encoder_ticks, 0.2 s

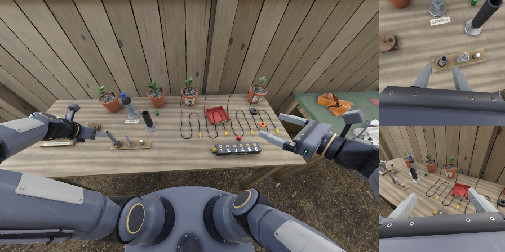R joints 45 -30 -9 125 54 79 71, 299 -284 352, 75 56 -36, 60 -80 1, 110. L joints -2 3 -43 110 18 41 109, 396 433 172, 46 -12 -88, -25 -97 0, 46. Torso joints 497. Base. Head -1 52. Camera 45 0 683, 61 -1 -79, -1 -100 0
2560,1704,1949,3476,2667,2944,2854,110,2029,2084,1556,3296,2250,2510,3290,46,497,0,0,2048,2039,2645

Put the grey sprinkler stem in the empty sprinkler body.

2560,1704,1950,3476,2667,2943,2854,110,2027,2090,1558,3300,2254,2499,3295,46,497,0,0,2048,2039,2645
